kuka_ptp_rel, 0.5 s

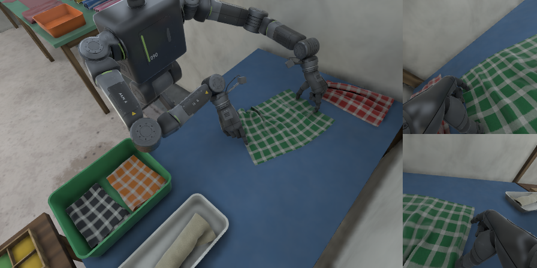R joints 65 16 -86 106 21 -100 130, 474 8 31, 24 28 -93, 77 -64 0, 62, tips 15 -5 125, 15 99 126, 7 44 74, -10 40 66, -22 39 59. L joints 57 48 -55 76 71 -53 4, 599 301 25, -4 -13 -99, -96 29 0, 58, tips 15 3 124, 15 -96 125, 6 -44 74, -10 -41 65, -21 -39 59. Torso joints 271. Base. Camera 778 -454 740, -48 39 -79, 74 66 -12

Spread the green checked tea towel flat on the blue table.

R: PTP_REL {A1 -0.39, A2 -0.65, A3 -0.23, A4 -1.45, A5 -0.50, A6 0.85, A7 -0.10}
L: PTP_REL {A1 -0.50, A2 0.08, A3 0.34, A4 -0.27, A5 0.85, A6 0.41, A7 -0.37}
L: SET_little({little_x -0.2, little_y 0.1, little_z 1.1})
